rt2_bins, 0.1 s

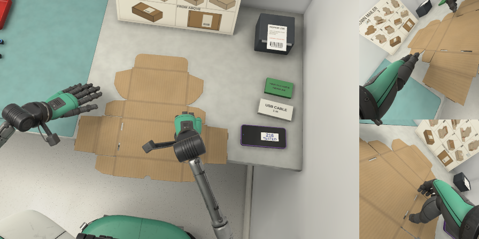R 453 -131 851, -5 -6 -100, 98 18 -6, 70, tips 15 4 125, 21 89 126, 4 89 125, -12 90 122, -27 89 109. L 479 208 827, 5 -7 -100, -82 56 -8, 30, tips 55 -104 75, 27 -144 97, 5 -153 102, -18 -145 97, -40 -121 88. Base. Camera 148 -140 1829, 34 2 -94, 14 -99 3

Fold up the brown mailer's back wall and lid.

0 121 145 128 130 123 130 69 128 128 128 128 128 128 128 128 128 128 128 128 128 128 128 142 130 126 122 119 120 177 128 128 128 128 128 128 128 128 128 128 128 128 128 128 128 128 128 128
